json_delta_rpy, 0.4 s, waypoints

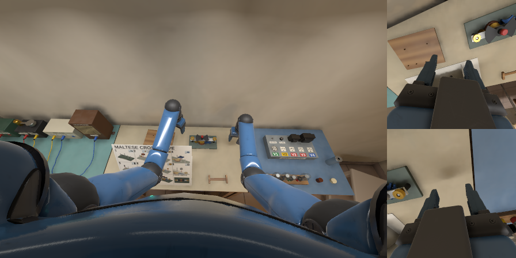R 547 -232 90, 0 0 -100, 1 -100 0, 60. L 538 142 189, 5 -1 -100, -45 -90 -2, 60. Base. Camera 98 6 941, 51 5 -86, 9 -100 0

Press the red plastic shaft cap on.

{"right": {"position": {"x": 0.0, "y": -0.1, "z": -0.2}}, "left": {"position": {"x": -0.4, "y": 7.2, "z": 3.0}, "rotation": {"roll": 0.3, "pitch": 0.1, "yaw": 0.0}}, "base": {"forward": 0.1, "left": -0.1, "turn_left": 0.0}}
